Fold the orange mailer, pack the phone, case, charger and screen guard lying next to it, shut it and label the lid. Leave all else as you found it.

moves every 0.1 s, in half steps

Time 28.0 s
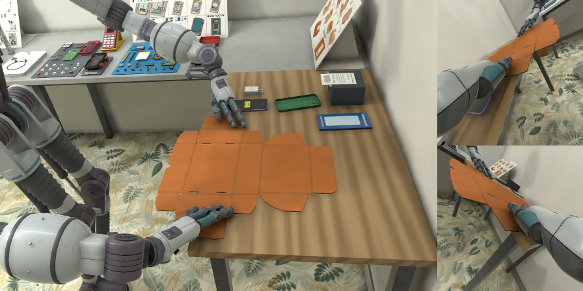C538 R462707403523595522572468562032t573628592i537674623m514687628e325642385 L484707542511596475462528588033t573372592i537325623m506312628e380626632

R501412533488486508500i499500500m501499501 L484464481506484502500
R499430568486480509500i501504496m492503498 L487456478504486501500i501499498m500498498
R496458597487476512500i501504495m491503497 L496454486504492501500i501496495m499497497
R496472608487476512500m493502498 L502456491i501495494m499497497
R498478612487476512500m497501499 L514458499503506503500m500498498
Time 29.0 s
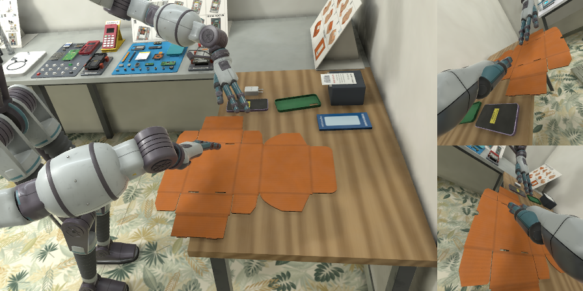C538 R461685448503600503545496589035t573628592i537677619m507689626e346639383 L490687540508598481466521592035t573372592i537323621m506310626e389617636

R497490564 L520484507503512503500i500499498
R497496524
R497500500502500501500
hold
hold
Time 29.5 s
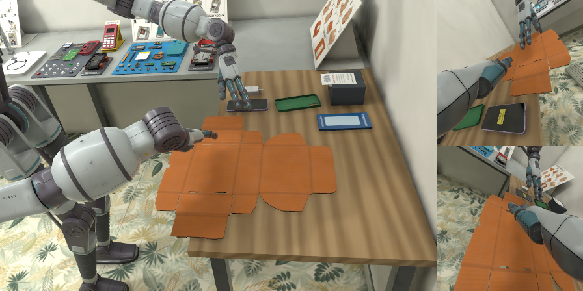C538 R460683457500600500540501592035t573628592i537677619m507689626e352639386 L492685541506598481471519594035t573372592i537322619m506310626e392616635

Rt507497500i500500501
Rt528475510i498495504m500497502
Rt535436530i495489508m499486506
Rt511398545i494485509m499481505
Rt459377539i495489506m499477502
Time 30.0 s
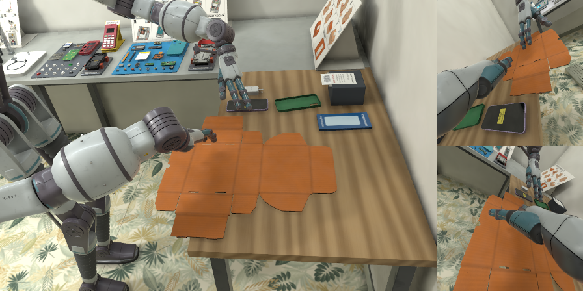C538 R460683457499600500540500592081t607569622i532666627m506675633e352639386 L492685541506598481471519594035t573372592i537322619m506310626e392616635

Rt417393514
R500502500t432434496
Rt462466485m500498499
Rt487486489
hold
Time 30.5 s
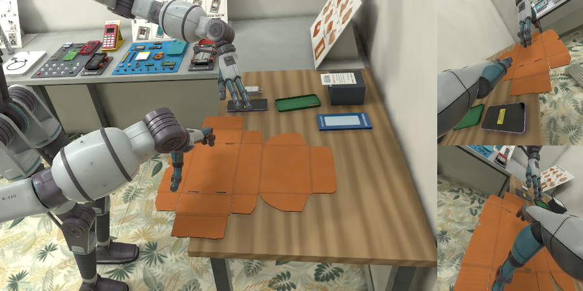C538 R460684457499600500540500592119t524457634i530660630m506660632e352639386 L492685541506598481471519594035t573372592i537322619m506310626e392616635

Rt495498497
R500506500t499499499 L522490506497506500500
R500512500 L555476516494512498500
R500518500 L585466521491518498500
R500520500 L595470519491518498500
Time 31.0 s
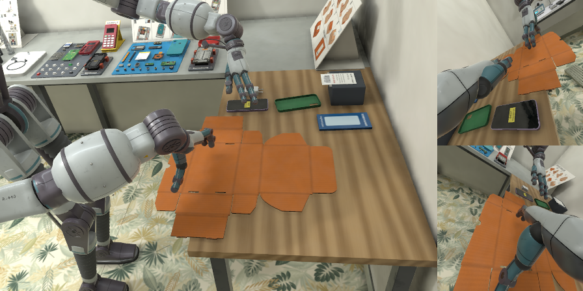C538 R460685457500600500540500592119t522455630i530660630m506660631e352640386 L501681543506597478478523595035t573372592i537322619m506310626e398616630

R500522500 L596480509494518498500
R500520500 L597492502495514496500e585486423
R500520500 L597506492495512493500e586484413
R500520500 L597520486497508492500e585482402
R500522500 L589526482499506492500e581478398
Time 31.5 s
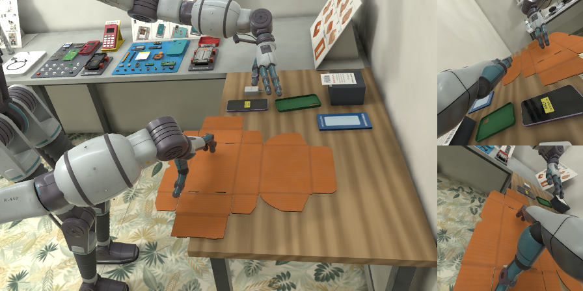C538 R460691457499600500540500592119t522455630i530660630m506660631e351641387 L525680543506595470491530595035t573372592i537322619m506310626e419613609

R500522500501500498500 L578524483499506492500e577470400
R498522499 L568522485501504493500
R497524500502500494500 L543516490501502496500
R498520499502500489500 L521506494
R494518500500500482500
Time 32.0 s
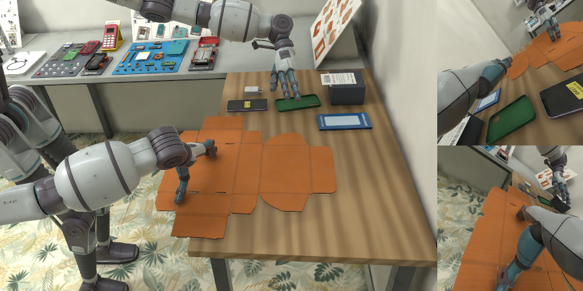C538 R460696457503600501540498592119t522455630i530660630m506660631e348642388 L540684540509594468496532595035t573372592i537322619m506310626e434606588

R496512502497500473500
R496512502496500468500 L502498501501500498500
R497512500496498468500e441508504
R497512500496498468500m501500501
R497510500496500468500t500501501
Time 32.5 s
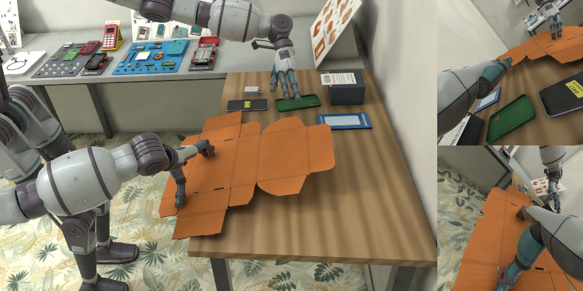C538 R461698457528596499538490592119t522455629i530660630m505661631e336643388 L540684540510595469496531595035t573372592i537322619m506310626e434605588

R497510500495500466500
R500510500495500466500m501499501
R500510500496500468500
R500510500496500468500m500498501
R500508500497500476500t501502501
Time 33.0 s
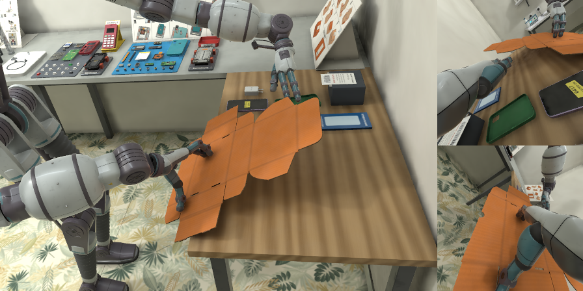C538 R461699457553585495535483592119t521455630i530660630m506661631e324644389 L540684540510595469496531595035t573372592i537322619m506310626e434605588

hold
R501502498
hold
hold
L495512464
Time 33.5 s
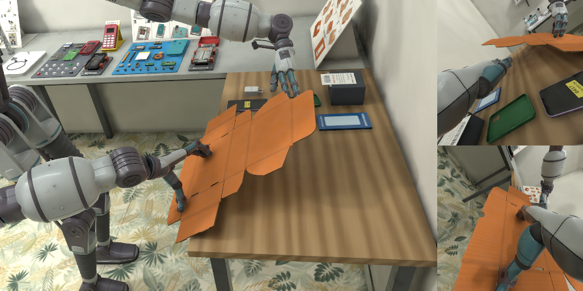C538 R461700456557582494534483592119t521456630i530660630m506661631e322644389 L540684540510595469496531595035t573372592i537322619m506310626e434605588

Rt501500500 L489522430500502500500
L486530406
L491528410
R503502500 L489528409500502500500
R503502500500500503500t501500500 L489528411
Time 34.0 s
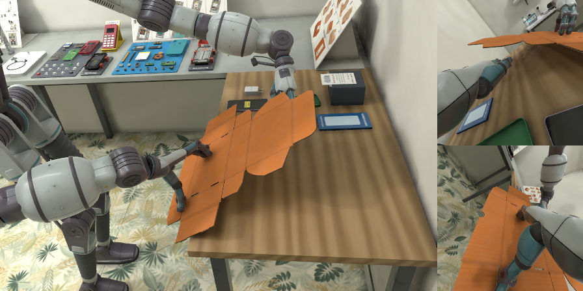C538 R461700456557582494534483592119t521456630i530660630m506660631e322644390 L537691517509595469498531595035t573372592i537322619m506310626e433610578

R503498500503500521500m500498501e528502501 L488526410500502500500e504508453
R503494500506500542500t501500500 L488526416500502500500e505506454
R506490500508500555500 L493512444500502503500
R506490500506502558500 L495498475500502506500
R504488498503506558500m500499501 L498488493499500507500
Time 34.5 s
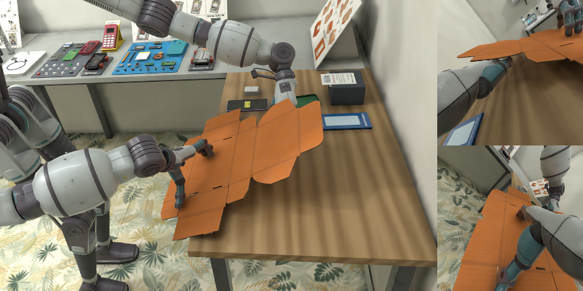C538 R460697457525597500539490592119t522456630i530660630m507660630e335643388 L534694503506595469498531595035t573372592i537322619m506310626e435610568

R499488504498512557500t499500500 L497488495498500509500
R488492514492526549500 L497490495499500510500
R480496523484542537500m497498503e520522541 L498488493501502508500
R472504532485552524500e485534553 L497488495501502508500t499499500
R472512539487556515500m495499504e465540565 L497486495501500508500
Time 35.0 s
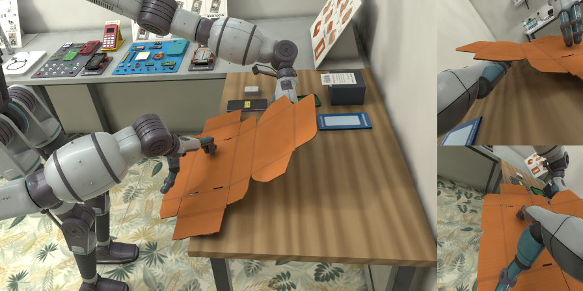C538 R455693462498600497564504577119t521456630i530660630m509660630e342646394 L533691502499595469497531595035t572372592i537322619m506310626e436608566

R473520540491558511500m494499504e454542574 L500486494501500508500
R476528540493558508500m494500504 L501486493501500508500
R481552531503548497500 L501488493499500510500t501500499
R486570522508536488500m493501504 L498490493499502510500t502500499
R492564506504520493500 L499486492499502510500t502500498
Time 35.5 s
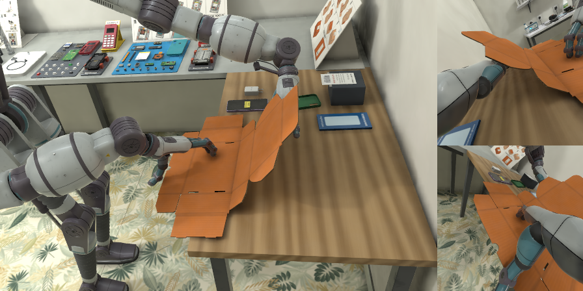C538 R450699471510599506587489548119t521456630i530660630m506664630e321654409 L531688500492595469495531595035t572372592i537322619m506310626e438605563

R499540502m494498505 L500488494501500508500
Rm496493506 L501494498500500506500t502500499
Ri500498501m496491506 Lt499499499
Rm497490507
Ri500498502m497489507
Rm498488507
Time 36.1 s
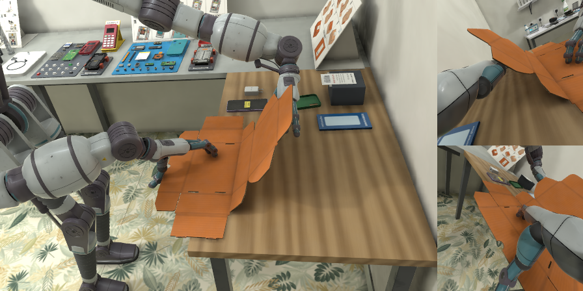C538 R450700471513599506587486547119t521455630i530661629m504666629e317654411 L531687500489594469494531595034t571371591i537322619m506310626e439604562

Ri500498502m498487507 L488502495499500507500t502501500
Rm498486507 L464502493500498521500
Ri500498502m498485508 L443504490501496533500t503501500
Ri500498502m499484508 L435502489501496535500
Rm499483508 L435502486500496534500
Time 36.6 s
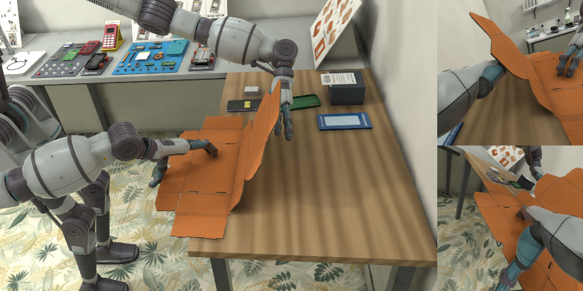C538 R450700471513599506587486547119t521455630i530660630m504665629e317654411 L520687498472591469486528595034t571371591i537322619m506310626e436609567

Rm499482508 L435504486500494534500t503501500
Rm500481508 L435506486501492535500e473532535
Ri499498501 L435506486501492535500
Rm500481508 L435506486500490534500t504502500
Rm500481509 L434510485500488534500
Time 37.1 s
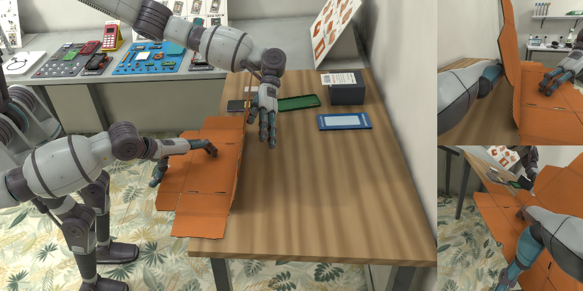C538 R450700471513599506587486546119t522455629i530659631m505663629e317654411 L502687494448579467471520594035t573372591i537322619m506310626e428618575

Rt499502501m500480509 L432510486500488534500t502502500
L432508486500488534500
Rm501479509 L433506489502488534500t501501501e460532540
L433506495502488534500e459528544
Rm501478509 L433498498504488532500
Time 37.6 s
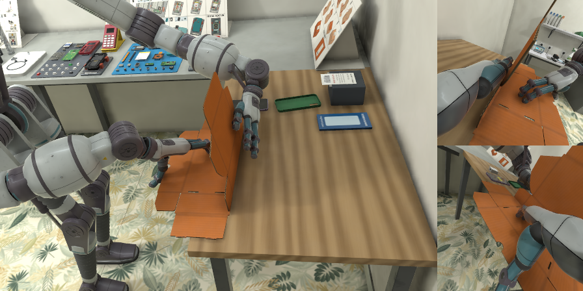C538 R450700471513599506588486546119t521455630i530659631m505663630e317654411 L484688491431561461457508590036t575373592i537322619m506310626e418626584

Ri499499501m501478510 L432494499505488531500
Rm501478510 L435480499506490527500
Rm501478510 L439468500504490522500
Rm501477510 L445468502504494514500
L449480506503498505500t500499500
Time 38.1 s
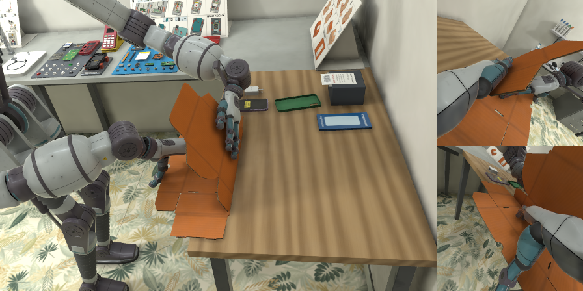C538 R450700471513599506588486546119t521455629i530659631m506662630e317654411 L467682491423548458449493586036t575373592i537322619m506310626e407631598

Rt499502502m501477511 L459500507502502494500m500500499e474500539
Rm501476511 L469524508502508483500t497499500m500501501
Rt499503502i498500501 L483530507500510482500t497499500m501503504
L493520505499506489500t500499500m501504505
Ri499500500 Lt500499500m501506507
